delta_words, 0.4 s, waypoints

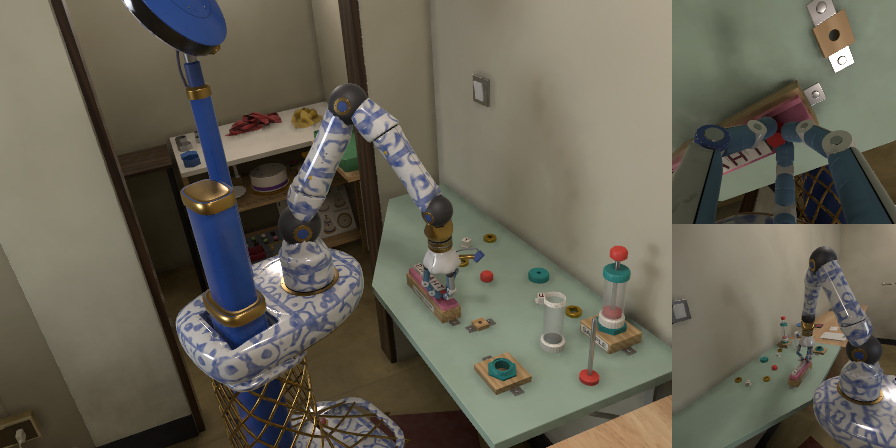R 161 913 1251, 4 100 6, -65 7 -76, 9, tips 0 -16 146, 5 3 145, -13 9 145. Camera 980, -6 47 88, 99 13 0

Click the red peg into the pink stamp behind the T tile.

R down 12 away 1 tipaway 0 open 7t500524486i474485478m527483479
